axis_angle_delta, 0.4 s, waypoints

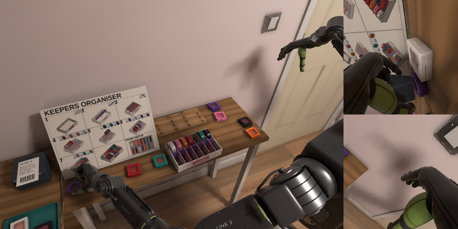R 450 -331 1078, 0 0 -100, 100 0 0, 96, tips 15 -12 123, 21 106 124, 4 106 125, -13 107 122, -28 104 102. L 560 684 827, 34 80 -50, -92 40 0, 40, tips 15 -8 125, 15 -83 125, 7 -43 74, -10 -41 66, -21 -39 59. Base. Camera -24 613 1621, 61 -39 -69, -54 -84 -1

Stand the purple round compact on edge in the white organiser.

right position: 0.0 0.0 0.0
left position: 0.1 0.1 -3.4; rotation: -0.55 -0.83 0.00 0.5; gripper: 3.9; thumb: 0.0 -0.2 0.0; index: 0.0 0.0 0.0; middle: 0.0 0.0 0.1; ring: 0.0 0.0 0.0; little: 0.0 0.1 0.0
base: 0.0 0.0 0.0
